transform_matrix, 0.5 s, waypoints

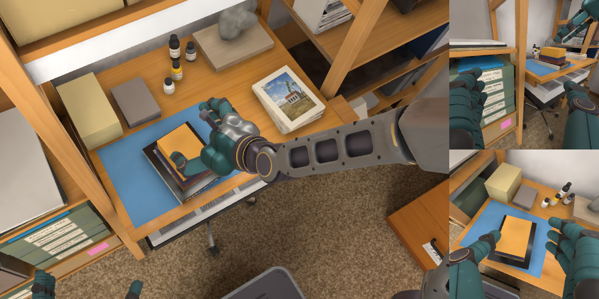R 673 -62 185, 68 17 -71, 35 -93 12, 121, tips 0 -76 232, 37 73 235, 0 74 235, -37 73 235. L 486 354 54, 82 -57 -7, -57 -82 3, 202, tips 0 120 232, 37 -117 234, 0 -117 234, -37 -117 234. Camera 243 171 1173, 33 -26 -91, -51 -86 6
right matrix: 0.639 0.351 0.684 0.673 0.328 -0.929 0.170 -0.062 0.696 0.116 -0.709 0.185; gripper: 0.121; thumb: 0.000 -0.076 0.232; index: 0.037 0.073 0.235; middle: 0.000 0.074 0.235; ring: -0.037 0.073 0.235
left matrix: 0.076 -0.570 0.818 0.486 -0.010 -0.821 -0.571 0.354 0.997 0.035 -0.068 0.054; gripper: 0.202; thumb: 0.000 0.120 0.232; index: 0.037 -0.117 0.234; middle: 0.000 -0.117 0.234; ring: -0.037 -0.117 0.234

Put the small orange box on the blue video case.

right matrix: 0.641 0.350 0.683 0.662 0.328 -0.930 0.168 -0.114 0.694 0.116 -0.711 0.227; index: 0.037 0.073 0.234
left matrix: 0.077 -0.568 0.819 0.487 -0.013 -0.822 -0.569 0.354 0.997 0.033 -0.070 0.054
